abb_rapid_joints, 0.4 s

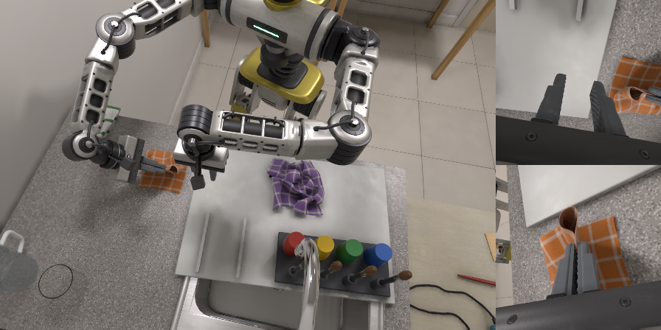R joints 93 18 -112 46 -32 91 -84, 508 -83 234, -45 51 -73, 89 35 -30, 2. L joints 97 19 -88 82 96 -96 -97, 481 52 302, 0 0 -100, 34 -94 0, 30. Torso joints 428. Base. Camera 730 299 1011, -41 -22 -89, -52 85 3
T_ROB_R: MoveAbsJ [92.5,17.6,-112.1,45.7,-32.0,90.6,-84.2], vmax, fine, tool0;
T_ROB_R: g_MoveTo 2.2;
T_ROB_L: MoveAbsJ [97.5,18.9,-87.7,82.2,96.2,-95.7,-96.7], vmax, fine, tool0;
T_ROB_L: g_MoveTo 29.6;
Set_torso [428.2];
Set_base [0.0,0.0,0.0];

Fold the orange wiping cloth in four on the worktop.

T_ROB_R: MoveAbsJ [89.8,14.5,-112.0,39.6,-32.4,92.1,-86.3], vmax, fine, tool0;
T_ROB_R: g_MoveTo 0.0;
Set_base [-0.1,0.0,0.0];
